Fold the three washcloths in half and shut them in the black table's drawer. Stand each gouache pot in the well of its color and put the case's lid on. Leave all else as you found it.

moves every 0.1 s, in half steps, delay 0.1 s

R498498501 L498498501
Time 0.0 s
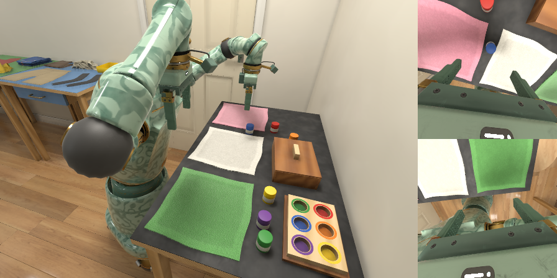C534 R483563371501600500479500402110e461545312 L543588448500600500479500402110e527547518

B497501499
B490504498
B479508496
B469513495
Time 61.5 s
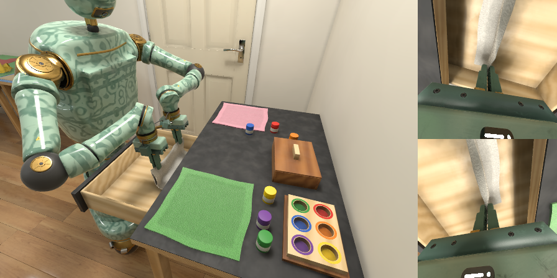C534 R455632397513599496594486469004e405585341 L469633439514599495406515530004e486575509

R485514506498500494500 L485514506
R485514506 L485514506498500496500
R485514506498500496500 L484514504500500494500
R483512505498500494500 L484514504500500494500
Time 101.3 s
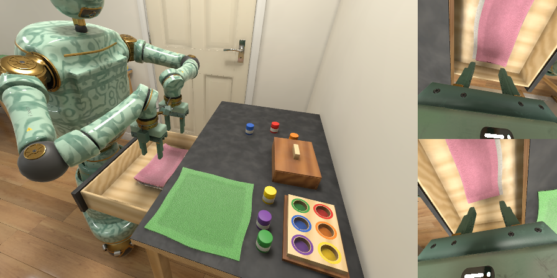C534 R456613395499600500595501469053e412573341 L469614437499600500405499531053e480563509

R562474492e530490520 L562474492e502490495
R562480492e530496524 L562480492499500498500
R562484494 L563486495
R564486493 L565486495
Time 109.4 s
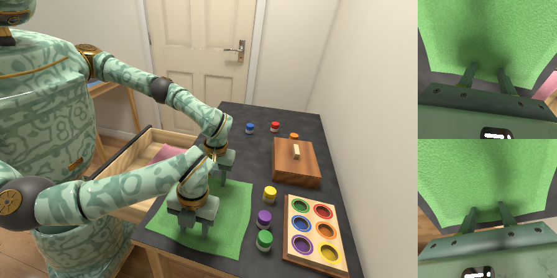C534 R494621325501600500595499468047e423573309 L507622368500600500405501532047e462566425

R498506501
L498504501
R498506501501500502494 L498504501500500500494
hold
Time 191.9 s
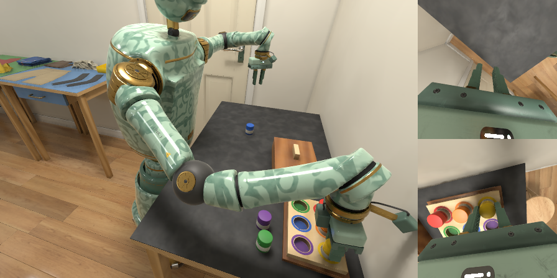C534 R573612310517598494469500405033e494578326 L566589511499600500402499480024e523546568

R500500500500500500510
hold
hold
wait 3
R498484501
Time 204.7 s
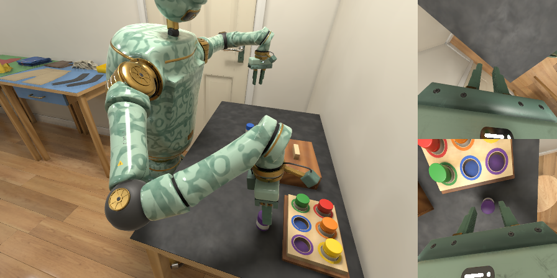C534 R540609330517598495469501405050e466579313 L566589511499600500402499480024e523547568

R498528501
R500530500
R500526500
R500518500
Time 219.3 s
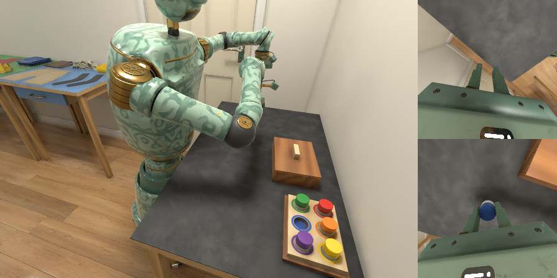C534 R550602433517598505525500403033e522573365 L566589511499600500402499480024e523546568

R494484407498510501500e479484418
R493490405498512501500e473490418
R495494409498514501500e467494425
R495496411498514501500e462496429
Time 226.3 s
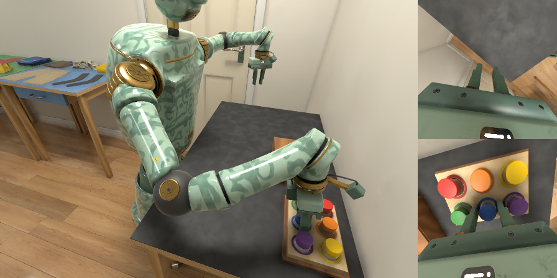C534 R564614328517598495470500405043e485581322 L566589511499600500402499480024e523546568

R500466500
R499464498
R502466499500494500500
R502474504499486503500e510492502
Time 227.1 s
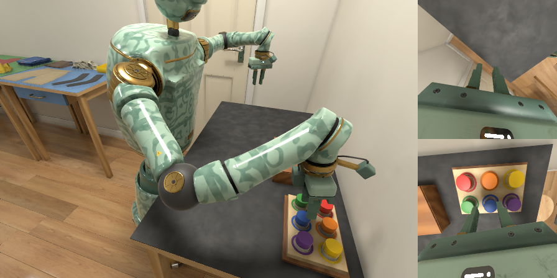C534 R565602331515599498489500401040e489575321 L566589511499600500402499480024e523546568

R509486537499468503500
R510486539499468503500
R511488543502468504500
R512488545502468504497
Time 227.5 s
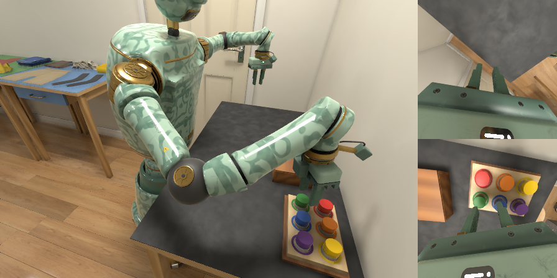C534 R567600338513599500510499401040e493574323 L566589511499600500402499480024e523546568

R514490548500468504500
R511492547500468504500
R511494547500468504500
R510494546502470504500
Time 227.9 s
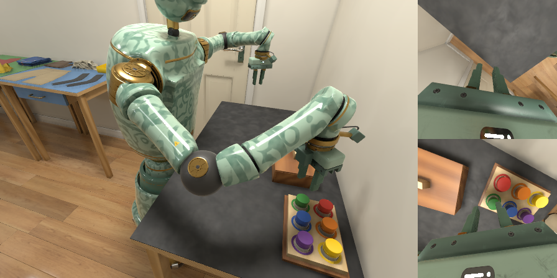C534 R569598348509600503533499406037e499572327 L566589511499600500402499480024e523546568

R509496544501470502500e521486515
R509498544499468503500
R509498542498468501500
R509498544499468503500
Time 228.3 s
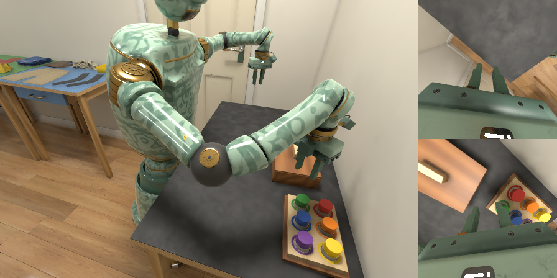C534 R572598357507600504554500416037e504570331 L566589511499600500402499480024e523546568

R509498542499468503500
R509498544498468501500e524486520
R510498546498468501500
R510498546496470502500
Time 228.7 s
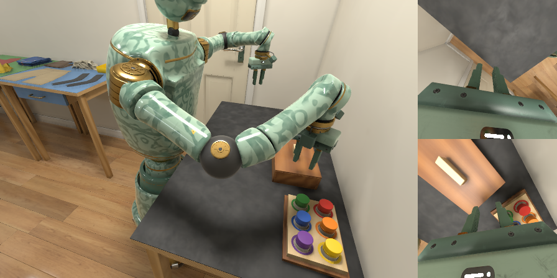C534 R574597366504600503572499430037e508569336 L566589511499600500402499480024e523546568

R511500547497470503500
R512498549499468503500e525488529
R511498547498468501500e522488528
R511498547498468501500
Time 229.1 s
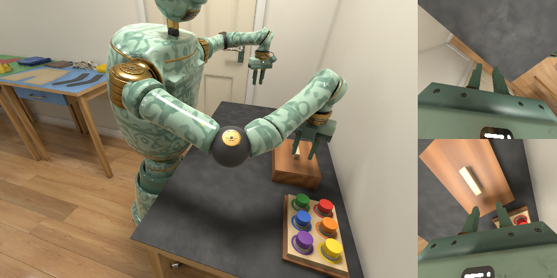C534 R576598376502600502586500449037e514567342 L566589511499600500402499480024e523546568

R510498550498468501500
R510500550498470501500
R509500542498476501500
R506498530499482503500
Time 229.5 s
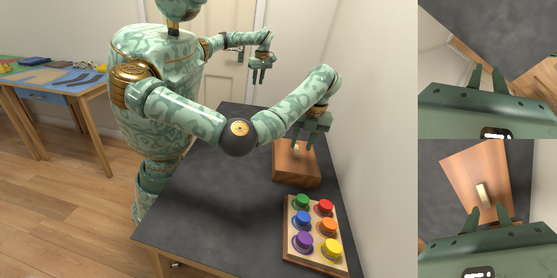C534 R579598388500600500596500471037e519565351 L566589511499600500402499480024e523547568

R502498514500490500500
R500498504
R498500501500500500500
hold
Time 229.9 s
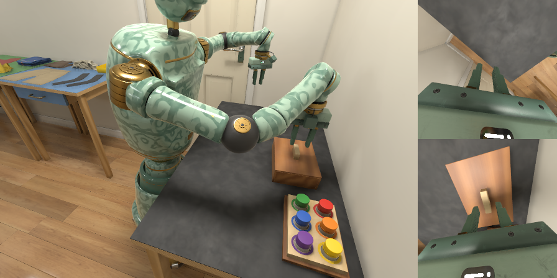C534 R579598389500600500597500475037e520565353 L566589511499600500402499480024e523547568

hold
hold
R499506503501500497500
R498514505
R498520505500502496500
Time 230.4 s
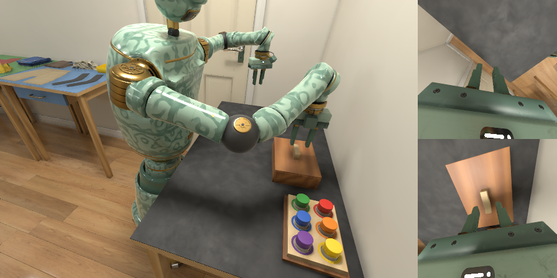C534 R579598390500600500597500475037e520566353 L566589511499600500402499480024e523546568

R497522503
R498524501
R498524501
R498522501
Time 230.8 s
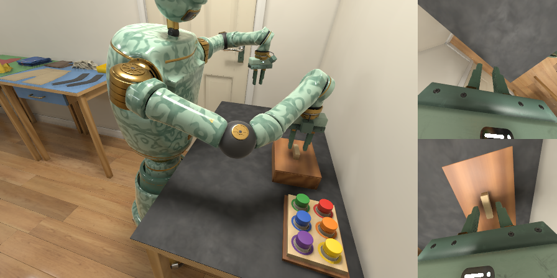C534 R579603391502600500597498474037e519570353 L566589511499600500402499480024e523546568

R498520501
R500516500
R500510500
R500506500
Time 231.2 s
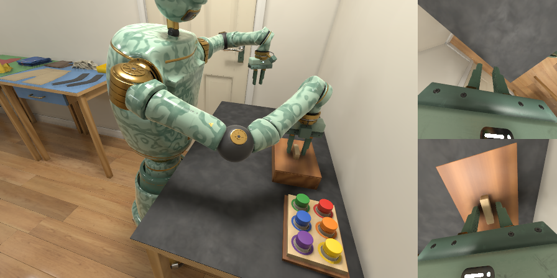C534 R579607391502600500597498474037e518573354 L566589511499600500402499480024e523547568

hold
hold
hold
R498498501500500500463
hold
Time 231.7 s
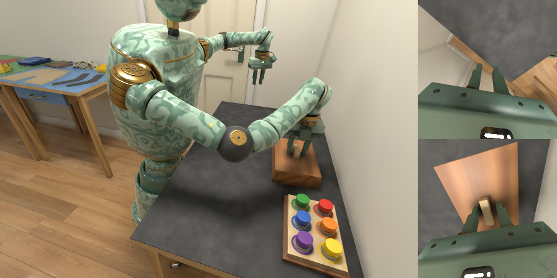C534 R579608391502600500597498474037e518574354 L566589511499600500402499480024e523546568

hold
hold
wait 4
R499486498
R499474498499500498500
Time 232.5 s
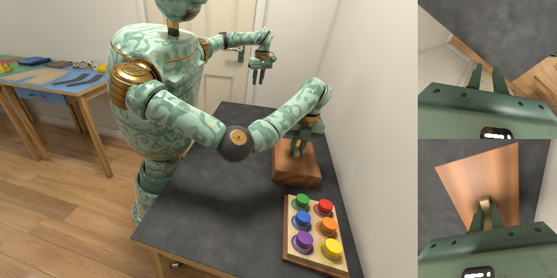C534 R579608391502600500597498474015e518573354 L566589511499600500402499480024e523547568

R500464500
R500460500
R499460498
R498462496
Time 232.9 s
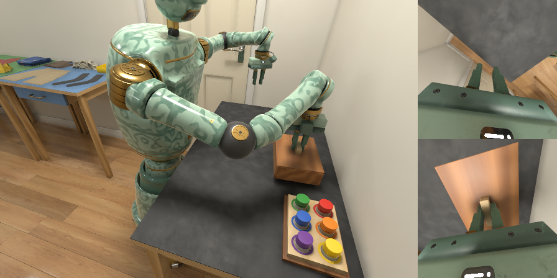C534 R579602391503600500597497474015e519569353 L566589511499600500402499480024e523546568

R497464488
R495468478500502500500
R494468459
R492472445500502500500
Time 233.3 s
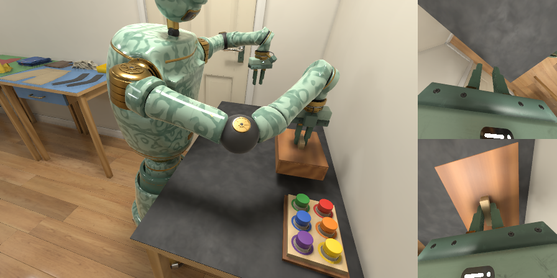C534 R579594387503600500596497474015e519562348 L566589511499600500402499480024e523547568

R490478435e479476455
R490486435500502500500
R490492435500502500500
R490496435
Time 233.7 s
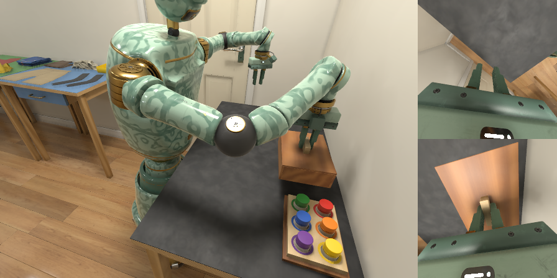C534 R577590375503600500596497473015e515559341 L566589511499600500402499480024e523546568

R489498433498502501500
R489496431
R488496429500504500500
R488498429
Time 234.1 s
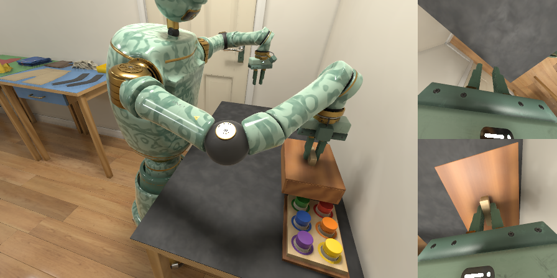C534 R575590361503600500596497472015e510559334 L566589511499600500402499480024e523546568

R488498429
R489498433500502500500e479510481
R490498435
R489498437498502501500
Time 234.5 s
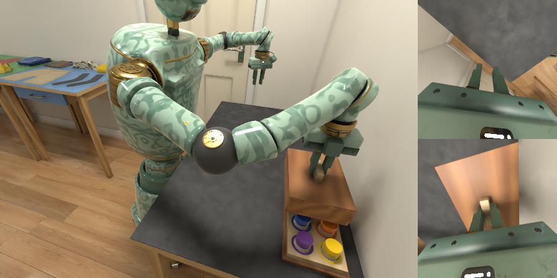C534 R573590347503600501595497470015e505560329 L566589511499600500402499480024e523546568

R490496444497502499500
R490498450
R492500454500502500500
R493502457
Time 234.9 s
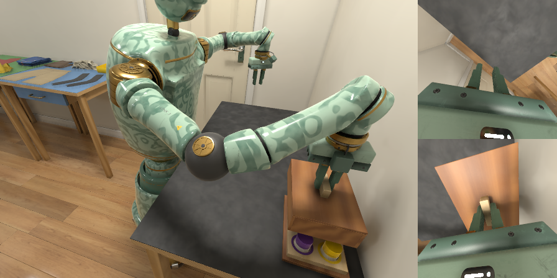C534 R571590334503600500595497469015e502561326 L566589511499600500402499480024e523546568

R492506466500502500500
R494510474
R496512486
R498514496
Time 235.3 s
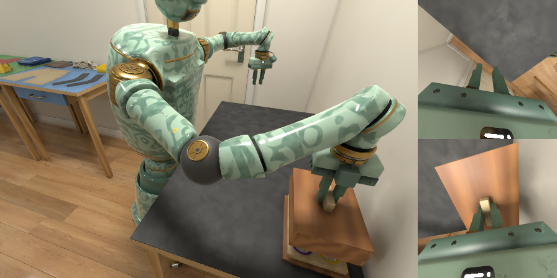C534 R570592326503600500595497468015e500562324 L566589511499600500402499480024e523546568

R500518500
R500520500
R498518501
R498514501
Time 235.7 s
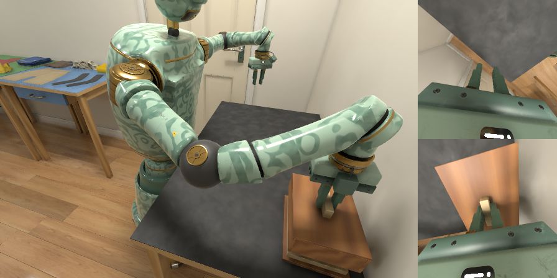C534 R570596326503600500595497468015e499564325 L566589511499600500402499480024e523546568

R498508501
hold
hold
hold
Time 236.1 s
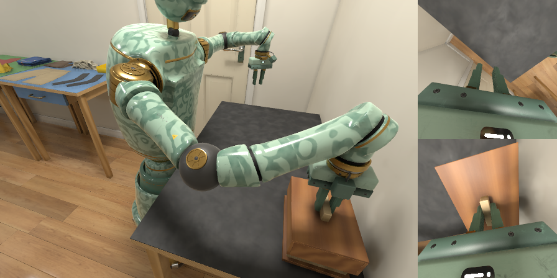C534 R570598326503600500595497468015e499566325 L566589511499600500402499480024e523546568

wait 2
R499500503
R499502503
R499504503
R499504503
hold
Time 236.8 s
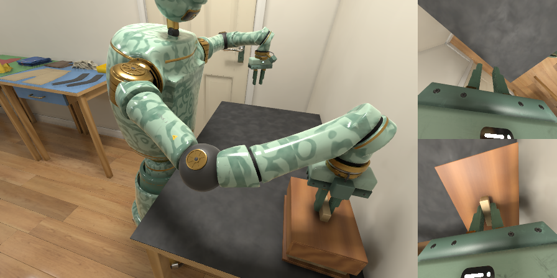C534 R570599326503600500595497468015e499566325 L566589511499600500402499480024e523546568

R498502501500502500500
R498504501
R498506501
R500504500
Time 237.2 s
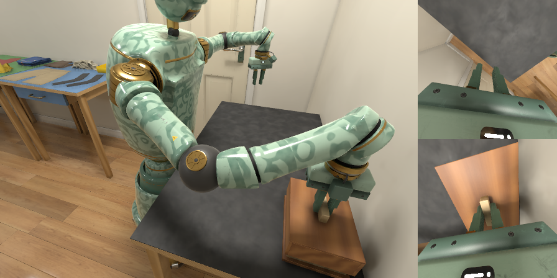C534 R570600327503600500594497467015e499567325 L566589511499600500402499480024e523546568

R500502500
R498504501
R498504501
R498504501
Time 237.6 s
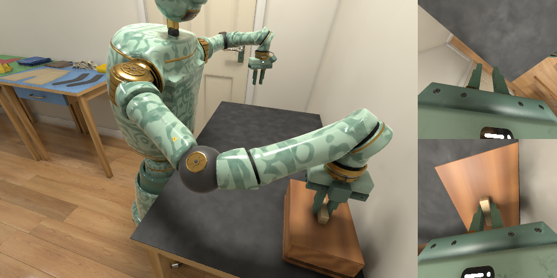C534 R570602327503600500594497467015e499568325 L566589511499600500402499480024e523546568

R500504500
R500504500
R498504501
R498504501
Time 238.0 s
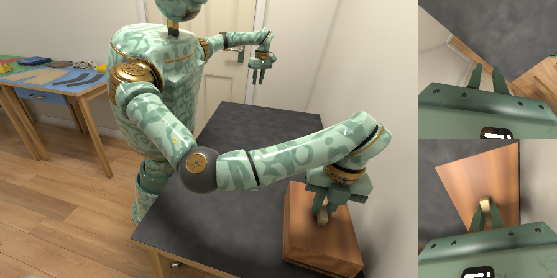C534 R570603327503600500594497467015e498569325 L566589511499600500402499480024e523546568

R498504501
R500504500
R500504500
R500504500
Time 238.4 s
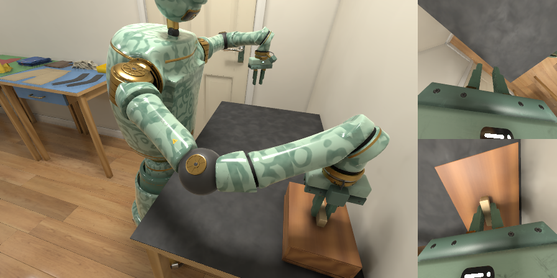C534 R570605327503600500594497467015e498570326 L566589511499600500402499480024e523546568

R498504501
R498506501
R498508501
R500498500
R498498501
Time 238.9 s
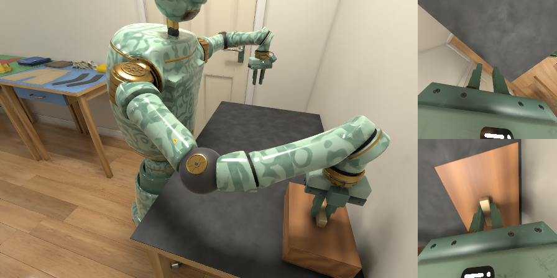C534 R570605327502600500594498467016e499570326 L566589511499600500402499480024e523546568

hold
hold
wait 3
R500502500
R500504500
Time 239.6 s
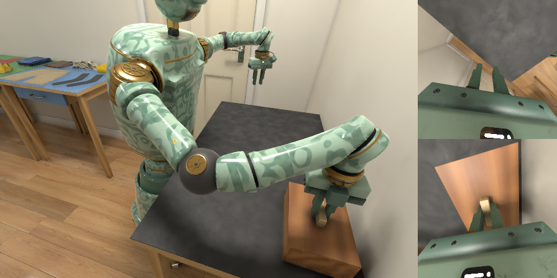C534 R570605327503600500594498467015e498570326 L566589511499600500402499480024e523546568

R500506500
R498508501
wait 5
R498510501
hold
hold
R500498500500500500500
hold
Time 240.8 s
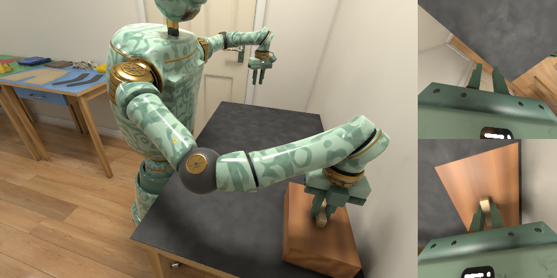C534 R570605327502600500594498467015e498570326 L566589511499600500402499480024e523546568

hold
hold
R498500501500500500520
hold
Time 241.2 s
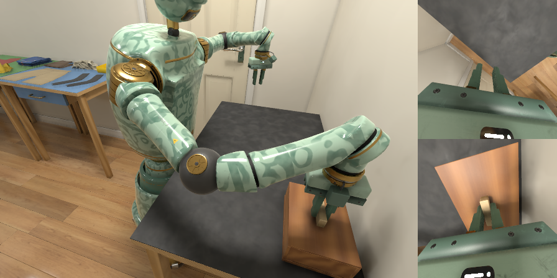C534 R570605327502600500594498467020e499569326 L566589511499600500402499480024e523546568

hold
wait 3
R500490500499500498500
R499482498
R497470499
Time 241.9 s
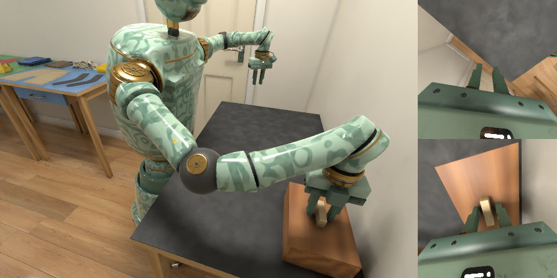C534 R570605327503600500594498467035e498569326 L566589511499600500402499480024e523546568

R498466501
R498466501
R496472502500502500513
R482476510500508500500
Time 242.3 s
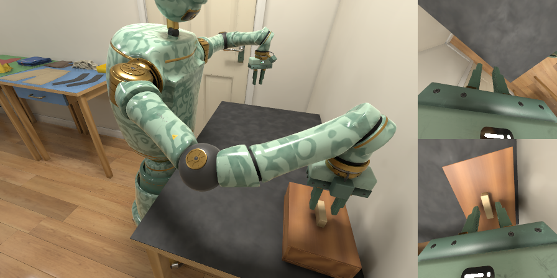C534 R570597327503600500594497467036e499565324 L566589511499600500402499480024e523546568

R464480517501516502511
R442482528499518503500
R428486536499518503511
R423492539501518502500
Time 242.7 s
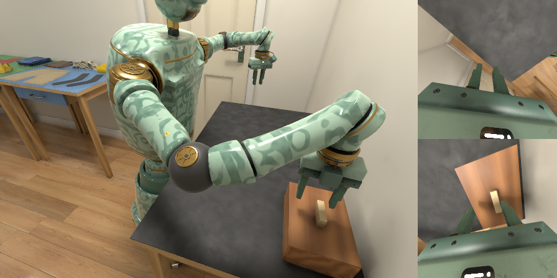C534 R564594330503600499591497458059e494562320 L566589511499600500402499480024e523546568

R427496537502520504512
R432498535502522504500
R436498533501522502511e457492479
R436500533503522501500e457494481
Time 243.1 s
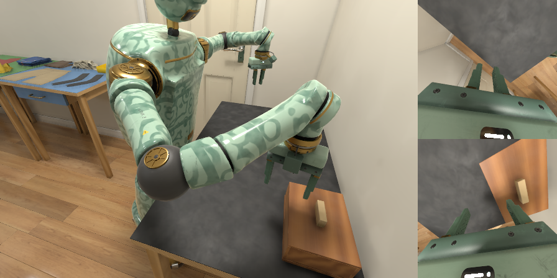C534 R549593338501600499584498446082e483559313 L566589511499600500402499480024e523546568

R436500533503522501511e461492484
R436500533501524502500
R440498533500522500506
R451498527500518500500
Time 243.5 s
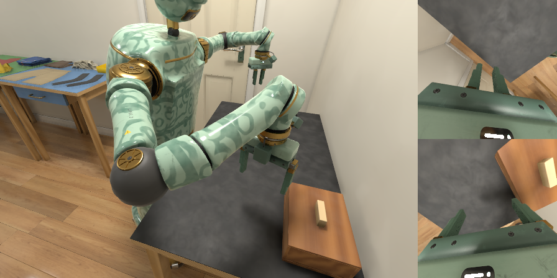C534 R536593344501600499574499433104e474557309 L566589511499600500402499480024e523546568

R463500520501514502500
R479500511
hold
hold
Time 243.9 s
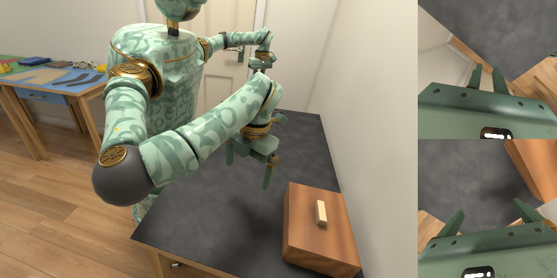C534 R528593349501600499567499426110e470555308 L566589511499600500402499480024e523546568

hold
hold
L500498500500500500540
L500498500500500500540
L498500501500500500540
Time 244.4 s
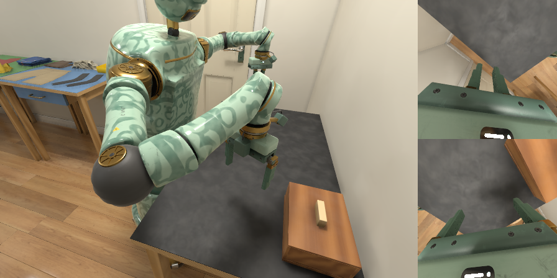C534 R528593349500600499567499426110e470555308 L566589511499600500402499480036e523546568

L498500501500500500540
L498500501500500500534
hold
hold
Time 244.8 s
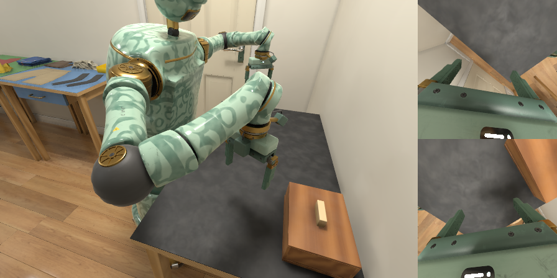C534 R528593349500600499567499426110e470555308 L566589511499600500402499480110e523546568

hold
hold
hold
hold
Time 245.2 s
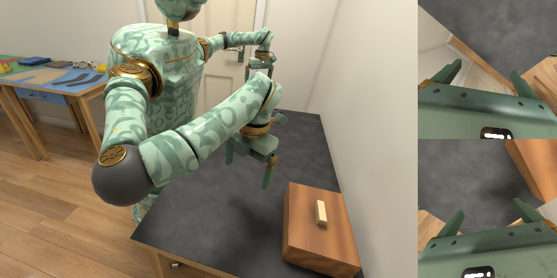C534 R528593349500600499567499426110e470555308 L566589511499600500402499480110e523546568

hold
hold
hold
hold
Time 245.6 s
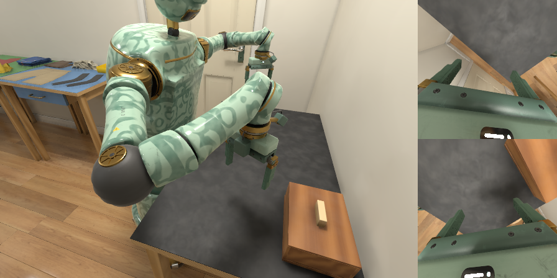C534 R528593349500600499567499426110e470555308 L566589511499600500402499480110e523546568

done
